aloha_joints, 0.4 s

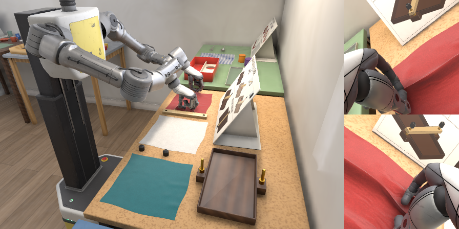R joints 68 14 -75 88 -149 84 -92, 563 121 2, 1 0 -100, 100 1 1, 9, tips 17 33 120, 18 70 120, 7 47 77, -11 43 68. L joints 13 50 -32 123 21 -75 52, 562 310 22, 1 -1 -100, -100 -1 -1, 0, tips 20 -51 121, 18 -66 123, 7 -49 68, -11 -47 60. Torso joints 719. Base. Camera 829 -981 627, -26 82 -50, 96 29 -3
[0.228, 0.877, -0.556, 2.153, 0.368, -1.305, 0.901, 0.00, 0.020, -0.051, 0.121, 0.018, -0.066, 0.123, 0.007, -0.049, 0.068, -0.011, -0.047, 0.060, 1.189, 0.244, -1.314, 1.536, -2.609, 1.474, -1.602, 0.09, 0.017, 0.033, 0.120, 0.018, 0.070, 0.120, 0.007, 0.047, 0.077, -0.011, 0.043, 0.068, 0.719, 0.000, 0.000, 0.000]

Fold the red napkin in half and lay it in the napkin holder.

[0.229, 0.879, -0.555, 2.158, 0.370, -1.309, 0.903, 0.00, 0.021, -0.062, 0.116, 0.020, -0.055, 0.118, 0.007, -0.049, 0.068, -0.011, -0.047, 0.060, 1.189, 0.243, -1.314, 1.535, -2.610, 1.474, -1.602, 0.17, 0.016, 0.030, 0.123, 0.017, 0.071, 0.124, 0.007, 0.047, 0.080, -0.011, 0.043, 0.071, 0.719, 0.000, 0.000, 0.000]
